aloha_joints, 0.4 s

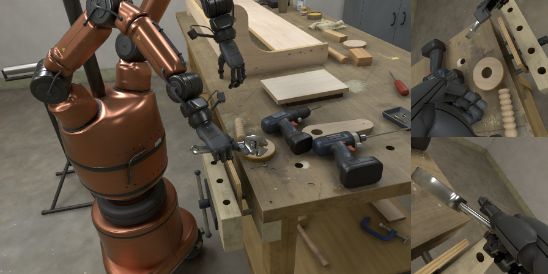R joints -43 59 -49 91 10 12 36, 621 -85 1008, 8 13 -99, 91 -42 1, 0, tips 54 81 66, 19 38 52, 4 37 47, -11 35 40. L joints 8 25 26 98 -38 52 19, 486 125 1124, -33 8 -94, -91 24 34, 36, tips 12 -15 104, 18 -63 105, 3 -64 105, -10 -65 102. Torso joints 170. Camera 1032 -609 1519, -56 63 -54, 78 61 -10
[0.140, 0.436, 0.448, 1.712, -0.663, 0.910, 0.327, 0.44, 0.012, -0.015, 0.104, 0.018, -0.063, 0.105, 0.003, -0.064, 0.105, -0.010, -0.065, 0.102, -0.758, 1.025, -0.856, 1.585, 0.167, 0.208, 0.624, 0.00, 0.054, 0.081, 0.066, 0.019, 0.038, 0.052, 0.004, 0.037, 0.047, -0.011, 0.035, 0.040, 0.170]

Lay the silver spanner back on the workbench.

[0.140, 0.435, 0.448, 1.713, -0.662, 0.910, 0.327, 0.44, 0.012, -0.015, 0.104, 0.018, -0.063, 0.105, 0.003, -0.064, 0.105, -0.010, -0.065, 0.102, -0.670, 1.296, -0.910, 1.131, 0.167, 0.372, 0.691, 0.00, 0.053, 0.080, 0.067, 0.019, 0.040, 0.049, 0.004, 0.040, 0.045, -0.011, 0.038, 0.039, 0.170]
